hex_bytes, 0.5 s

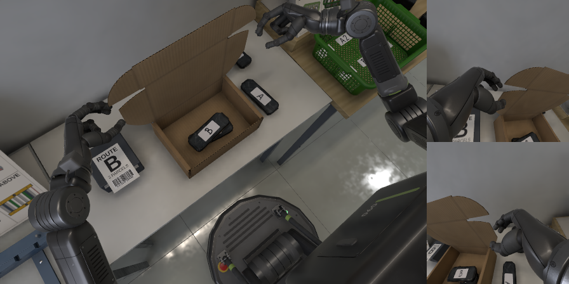R 166 589 509, -75 54 -38, -50 -9 86, 28, tips 15 25 124, 24 69 126, 6 69 125, -10 40 66, -22 39 60. L -190 571 265, 57 48 66, 72 9 -69, 29, tips 15 -25 125, 24 -69 125, 6 -69 125, -9 -40 66, -21 -39 60. Base. Camera 812, 5 94 35, 100 -5 0

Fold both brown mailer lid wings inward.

8B58DB8107E88B4836B468008008008008008008008008008008008008008008007FA7F7801800800800B40800800800800800800800800800800800800800800800800800800
